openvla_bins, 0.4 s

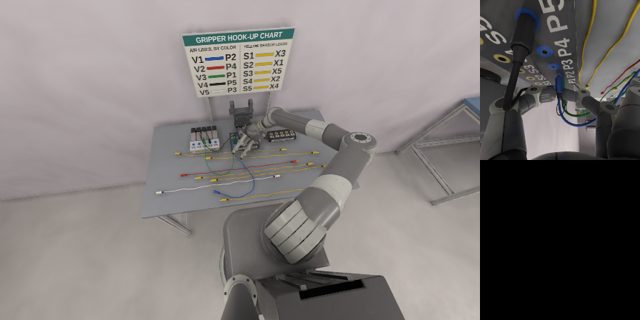R -7 -127 1059, -69 33 65, -12 83 -54, 8, tips 0 -19 158, 30 125 157, 0 13 160, -30 122 160. Base. Camera 1763, 0 -52 -86

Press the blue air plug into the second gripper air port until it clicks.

128 132 136 128 128 128 0 128 138 122 128 120 135 128 114 117 128 118 136 128 128 128
